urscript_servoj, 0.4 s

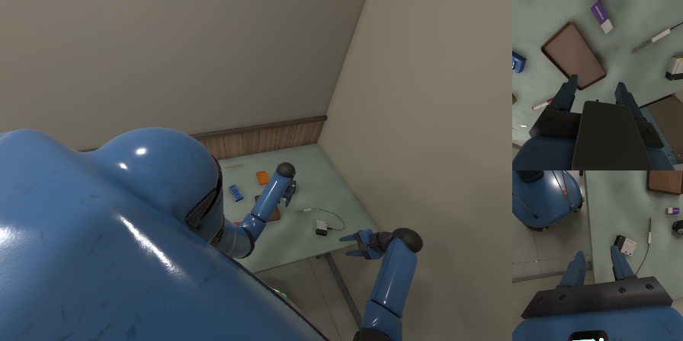R joints -11 21 81 28 -107 37, 515 -31 135, -19 43 -89, 36 87 34, 47. L joints 13 9 102 0 -112 2, 474 309 134, 0 0 -100, 27 -96 0, 72. Torso joints 782. Base. Camera 82 58 885, 44 48 -76, 74 -67 0
servoj([-0.1858, 0.3731, 1.4116, 0.4931, -1.8644, 0.6410]) # right
rq_move(128) # right
servoj([0.2307, 0.1649, 1.7829, -0.0035, -1.9480, 0.0405]) # left
rq_move(60) # left
set_torso([0.782])
set_base([0.000, 0.000, 0.0000])

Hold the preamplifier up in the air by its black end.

servoj([-0.0459, 0.3269, 1.3832, 0.7156, -1.8325, 0.6976]) # right
servoj([0.0057, 0.2028, 1.6753, -0.0019, -1.8774, 0.3988]) # left
